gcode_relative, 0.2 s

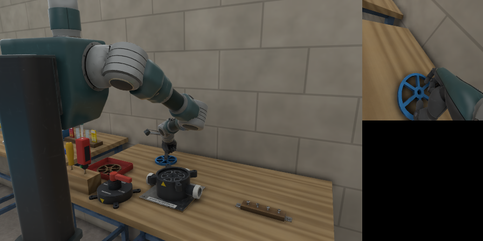R 654 -36 20, -1 1 -100, 96 29 -1, 30, tips 16 16 107, 16 77 107, 6 44 74, -10 41 66, -22 39 60. Base. Camera -512 -499 538, 92 30 -24, 30 -95 -1

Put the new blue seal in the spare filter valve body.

G91 G1 X0.0 Y0.2 Z-12.1 A0.0 B0.0 C0.0 S29.6
